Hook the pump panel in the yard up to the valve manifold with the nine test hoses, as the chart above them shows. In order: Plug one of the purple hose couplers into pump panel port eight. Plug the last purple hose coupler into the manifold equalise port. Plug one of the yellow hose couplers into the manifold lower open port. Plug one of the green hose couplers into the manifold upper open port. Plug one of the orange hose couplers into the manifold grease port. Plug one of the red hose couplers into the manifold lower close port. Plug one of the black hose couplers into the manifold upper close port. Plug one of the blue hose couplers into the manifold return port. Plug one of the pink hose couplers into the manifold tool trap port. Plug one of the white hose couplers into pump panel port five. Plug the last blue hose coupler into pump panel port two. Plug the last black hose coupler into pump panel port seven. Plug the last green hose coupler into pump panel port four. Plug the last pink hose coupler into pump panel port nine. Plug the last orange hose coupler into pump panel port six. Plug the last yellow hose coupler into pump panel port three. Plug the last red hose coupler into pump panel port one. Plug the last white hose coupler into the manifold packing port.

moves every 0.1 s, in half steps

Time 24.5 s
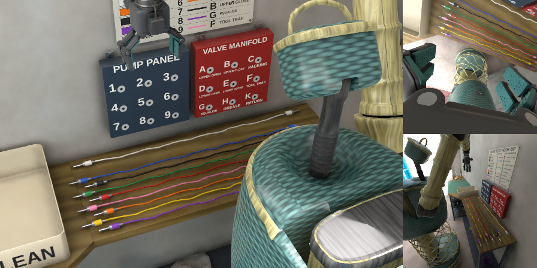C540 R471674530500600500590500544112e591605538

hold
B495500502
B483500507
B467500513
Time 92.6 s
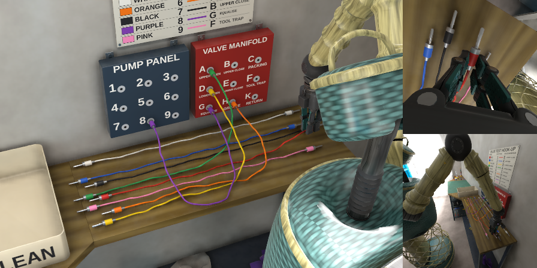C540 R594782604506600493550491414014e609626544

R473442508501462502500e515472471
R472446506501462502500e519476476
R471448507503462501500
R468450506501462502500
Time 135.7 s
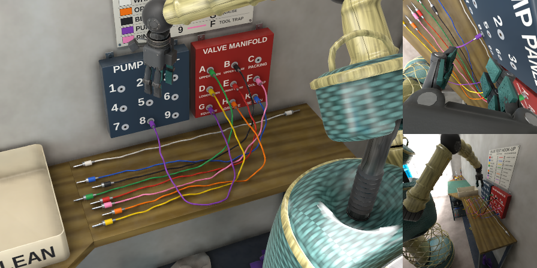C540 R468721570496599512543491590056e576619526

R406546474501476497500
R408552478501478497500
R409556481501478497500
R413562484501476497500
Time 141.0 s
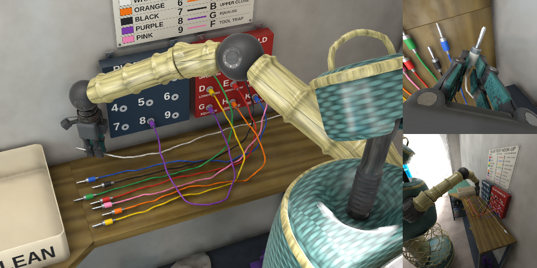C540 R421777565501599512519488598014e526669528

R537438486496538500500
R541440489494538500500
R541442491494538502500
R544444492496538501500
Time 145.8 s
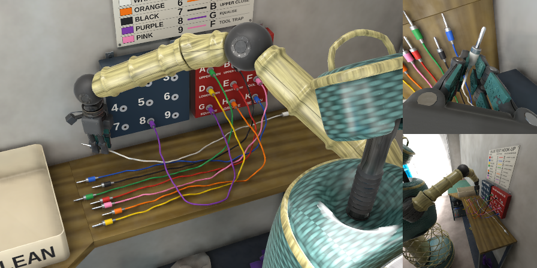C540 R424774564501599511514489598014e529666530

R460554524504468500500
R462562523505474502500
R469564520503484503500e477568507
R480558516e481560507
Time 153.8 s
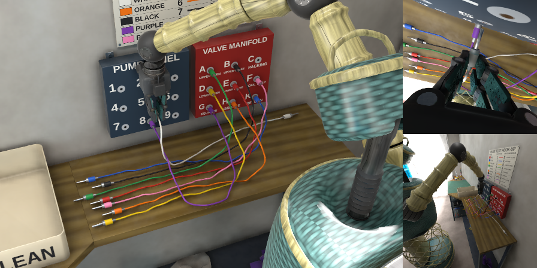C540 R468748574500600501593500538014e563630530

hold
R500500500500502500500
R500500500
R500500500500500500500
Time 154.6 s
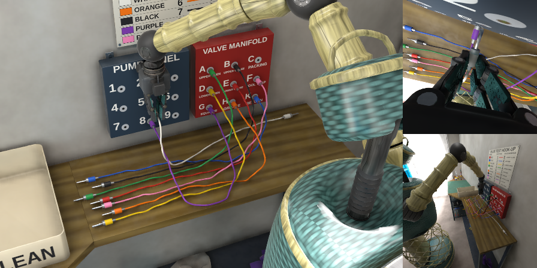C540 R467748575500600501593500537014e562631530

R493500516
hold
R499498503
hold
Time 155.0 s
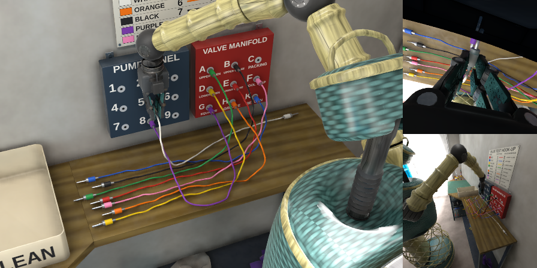C540 R467749577500600501593500537014e561632531

hold
R497498503
R497498508
R494500513508500503500
R494502513517500506500
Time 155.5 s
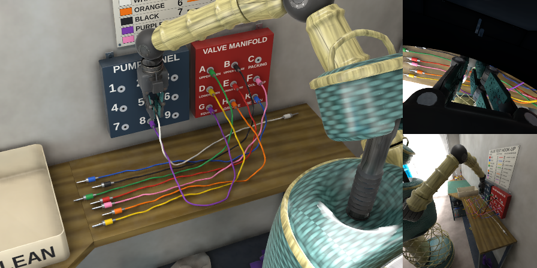C540 R466749579499600502593500537014e561632531

R492502518528500511500
R490500525533500513500
R486498535528500513500
R480496544523498510500
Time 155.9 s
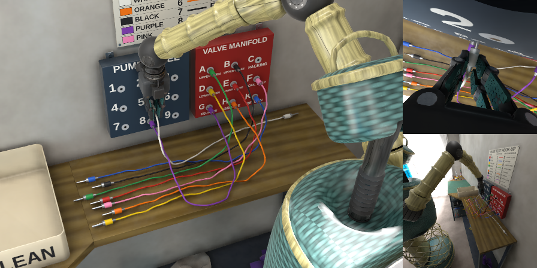C540 R465750580494598518593499537015e558628523

R485498538516498507500
R486496535
R488496530e499504503
R489496526e501500502
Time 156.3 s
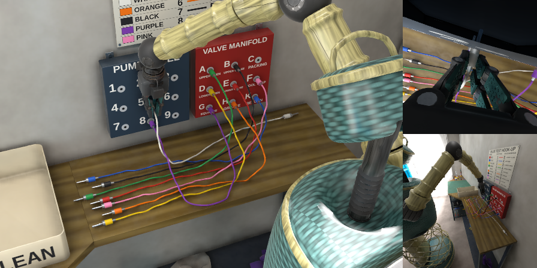C540 R464750582493597521593499537014e557628523

R494496517504500505500e501496497
R497496508501500504500e503494497
R499496503503500501500
hold
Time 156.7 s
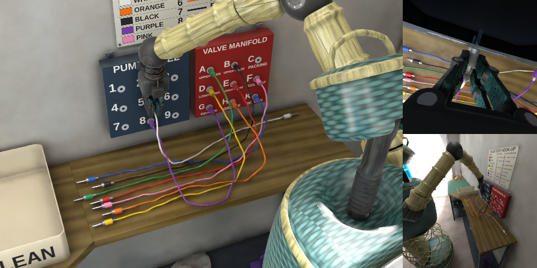C540 R464750582492598520593500537014e558628523

R501496502
hold
hold
R501496502501500502540
R501496502501500502540
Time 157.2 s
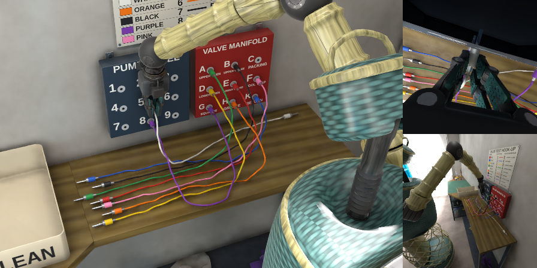C540 R464750582492598520593500537015e558628524

R501496502503500501540
R500500500502500499528
hold
hold
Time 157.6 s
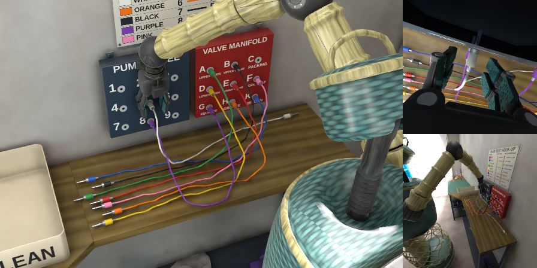C540 R464749583492598521593500538056e558627523

R501490491
R500474477500498500500
R494466462500490500500
R485470450497478499500
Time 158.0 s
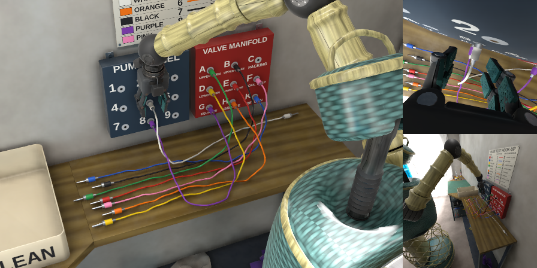C540 R464745578491597521592500540056e560624520

R476480449497470497500
R469488454497466497500
R466498457497464497500
R463504461495464498500e501522530
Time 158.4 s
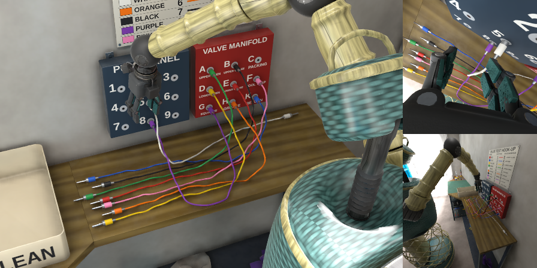C540 R458742568489598516579499561056e561624521

R460510464495464498500e495528532
R459516471497464499500e487532528
R457520472497466499500e482536526
R456520474497464497500
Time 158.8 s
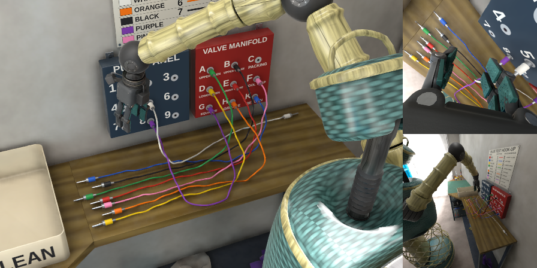C540 R449745561487599510560499580056e558631527

R457524478497464497500
R459528482497464497500
R459530483499466496500
R460532485499466498500
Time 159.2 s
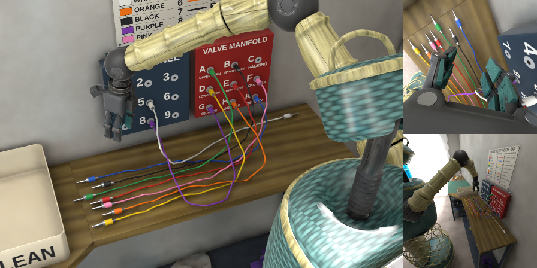C540 R440751557488599505536500593056e552640532

R461536487499464498500
R462536491499464496500
R463538493499464496500
R465540492499464498500e471558520
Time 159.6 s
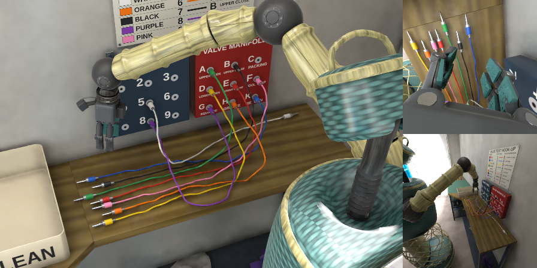C540 R431759555490600501510500599056e545652536

R468544495501466497500e472558517
R471544496501466497500
R473546497501464497500
R476546499500464496500
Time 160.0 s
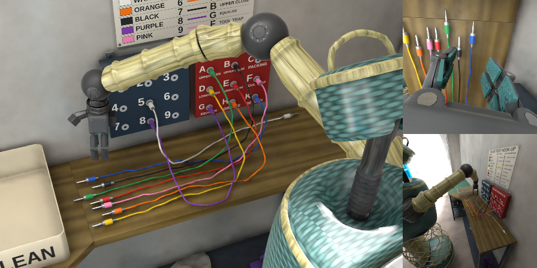C540 R425769554493600499483500599056e539664539

R477552500501468497500
R479562502501472497500
R485564501502480499500
R491556499
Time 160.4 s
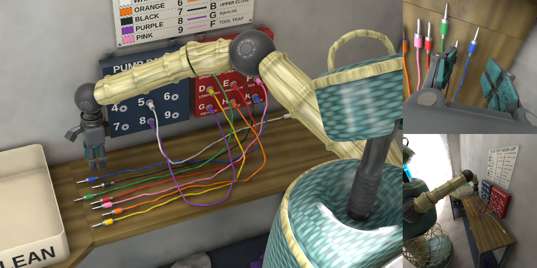C540 R421781555495600498463500593056e533676540

R497538499
R500516500500500500500
hold
hold
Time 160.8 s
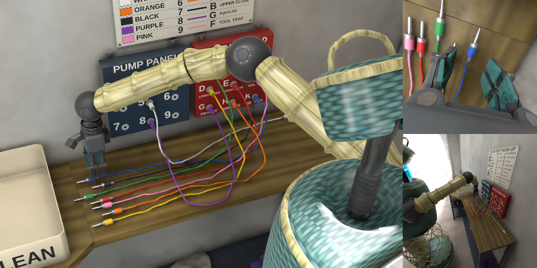C540 R420786555495600498462500593056e531679540

hold
R501512497500504500472e500510504
R501524497500508500500
R499532498500508500500
R497530499
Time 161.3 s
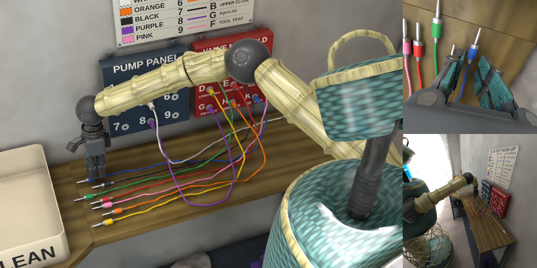C540 R420791554495600498466500594028e531682540

R499526496500502500500
R499522498
R500518500
R499514498
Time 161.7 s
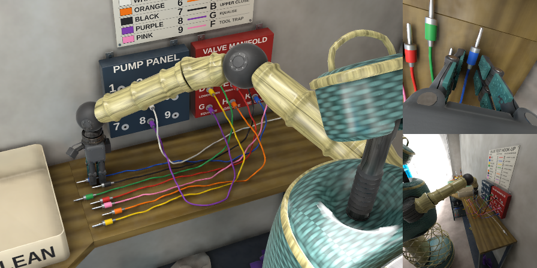C540 R420796554495600498467500595028e529685540

R499506498
hold
hold
R499504498500500500490
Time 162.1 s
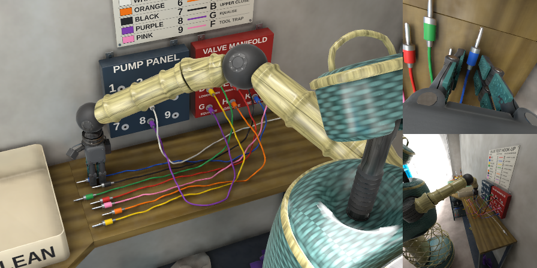C540 R420796554496600499467500595028e529685540

R499504498500500500490
R500504500501500502490
R500502500501500502491
R500502500500500500492
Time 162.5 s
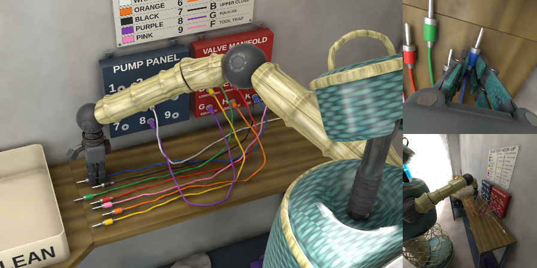C540 R420796554495600499467499595015e529684539

R498502501500500500493
R498502501500500500493
hold
R500502500
hold
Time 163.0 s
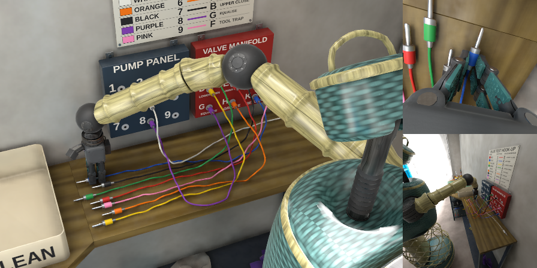C540 R420796554496600499467500595014e529685539

hold
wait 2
R503478501
R505454502500504500500
R510430503500514500500e522454502
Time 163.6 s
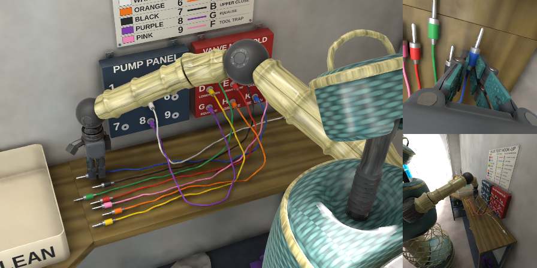C540 R421790554495600499470499595014e530681539

R515424501500526500500
R517428504500534500500
R517434504498536501500
R517436506500536500500
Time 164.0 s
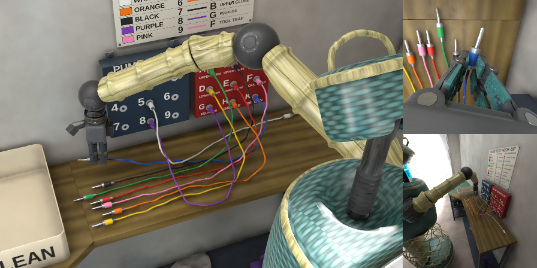C540 R424775555494600500494500600014e535669538

R519436505499538498500
R521436505499538498500
R522440507500538500500e524452489
R523440508500538500500
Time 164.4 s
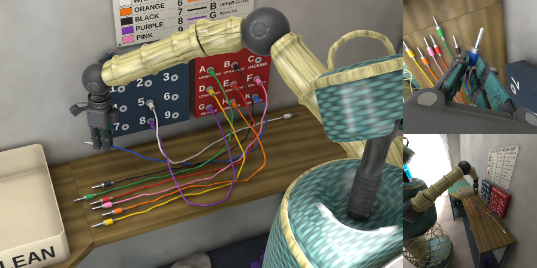C540 R429762556495600502523499597014e539657535

R525440510499538498500
R528440511499538498500
R530442510500538500500
R532444511500538500500
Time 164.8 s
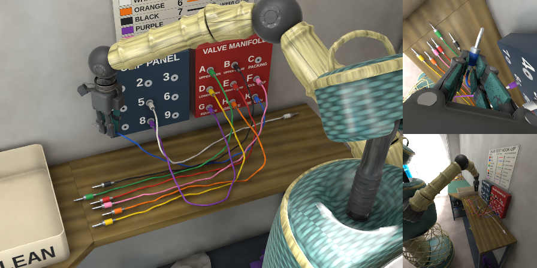C540 R435749559495600503550500587014e545646531

R532444511500538500500
R535446512499538498500e529458487
R537448514499536498500
R541452517500536500500
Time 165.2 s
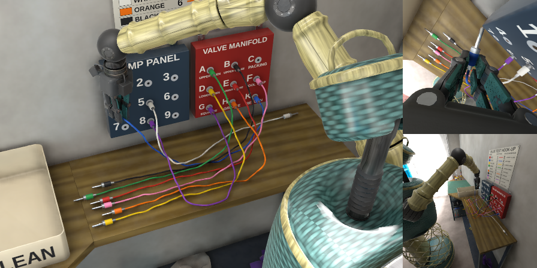C540 R443737562496600504572500570014e551636527

R544454515500538500500
R546458514500538500500
R552462519499538498500
R562470523499534498500
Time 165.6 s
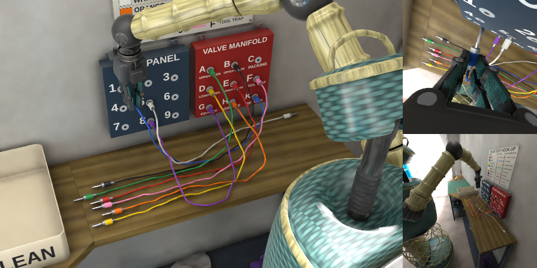C540 R454729565498600504589500546014e558627523

R572480526499528498500e550466496
R571496524500516500500e550476508
R561512526e542488514
R534516528e521502516
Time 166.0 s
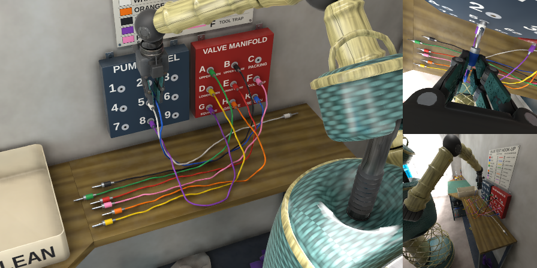C540 R468729571498600505593500537014e569622524

R508512527e502512516
R498506518
hold
hold
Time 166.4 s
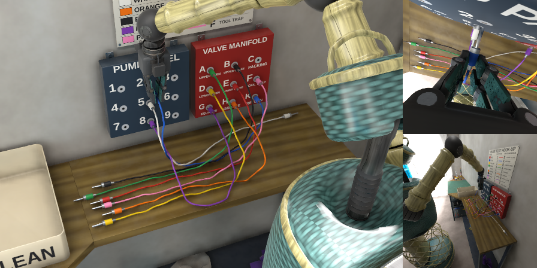C540 R468730574498600504593500538014e569623526

R499498498
hold
R498500501
R499498503
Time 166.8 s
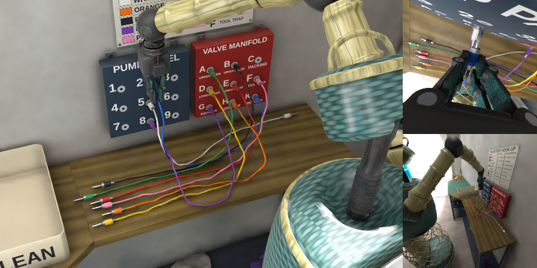C540 R468730574498600505593500538014e569623526

R497498508500502500500
R494500513
R492500514
R494500513
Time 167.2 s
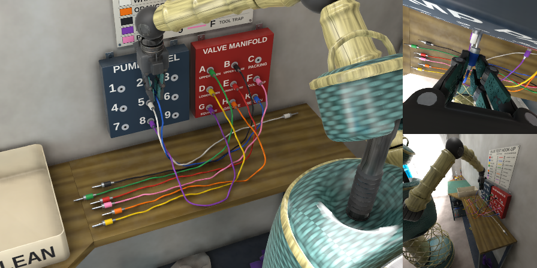C540 R467730577499600504593500537014e568625527

R495500515504498500500
R494500513510498503500
R493500516516500507500
R491500521523500510500
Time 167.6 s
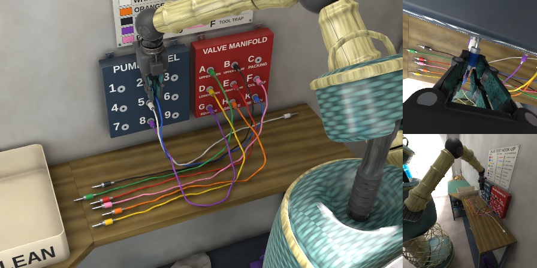C540 R466731579496599511593500537014e566624526

R489498526526500511500
R488498530523500510500
R485498534518500508500
R486496531
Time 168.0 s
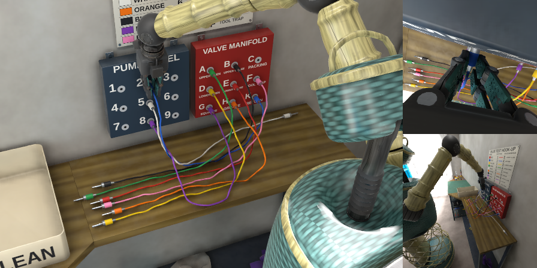C540 R464731582492597521593499537014e564622521

R489496526
R489496528
R492496523
R494496513503498503500
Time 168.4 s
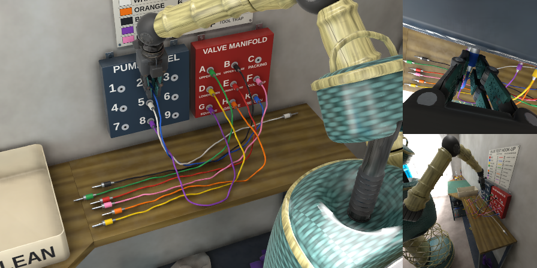C540 R464731582493597521593499537014e564622521

R498496505e509496501
R499496503503500501500e507496502
R500496500e504496499
Re501496497
hold
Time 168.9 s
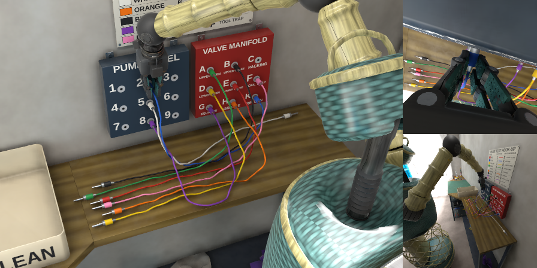C540 R464731582492598521593499537014e565622522

hold
R501496502501500502540
R501496502501500502540
R500498500503500501537
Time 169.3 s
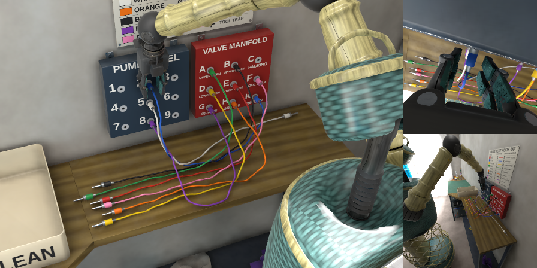C540 R465731583492597521593500537053e566622522

hold
R499498496
R501486487500498500500
R503472473
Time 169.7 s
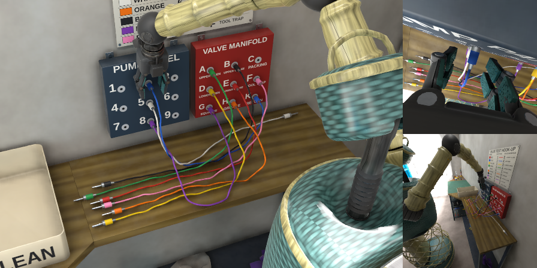C540 R465729581491597522593500538056e566621521

R495466455497488499500
R485472439497476497500
R475488441497468497500
R471502447497466497500
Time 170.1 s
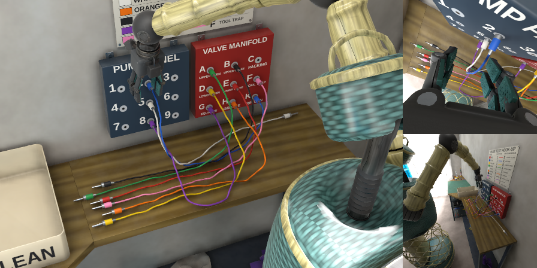C540 R461725569489598518584499554056e569617518

R469514452495464498500
R466522457495464498500
R464530462497464497500
R463536465497464499500
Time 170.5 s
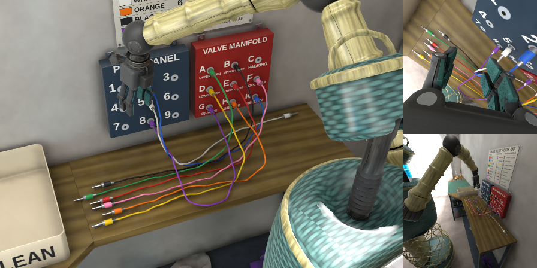C540 R453730560488598512567499575056e566622522

R464540469497464497500
R467540474497464497500e482542537
R468544478497464497500
R471548481497464497500
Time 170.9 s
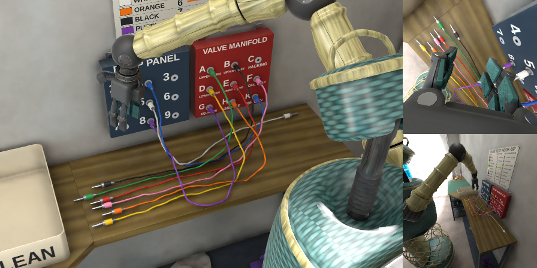C540 R446739555488599507544499590056e561630529

R472550483497464497500
R473550485499464498500
R473552487499464498500
R477554490499466496500
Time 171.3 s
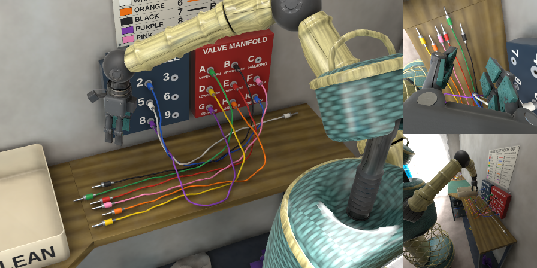C540 R440750552489599502518500598056e555640535

R479556491499464496500
R480556493500464496500e478554526
R483556494500464496500
R485556495501464497500
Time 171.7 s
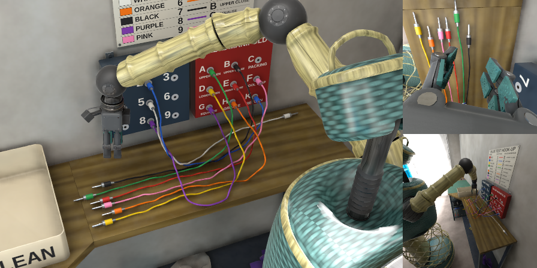C540 R436763550492600499491500600056e549652540

R486556497501466497500
R490558495500466496500
R490566497501470497500
R491572499501476497500
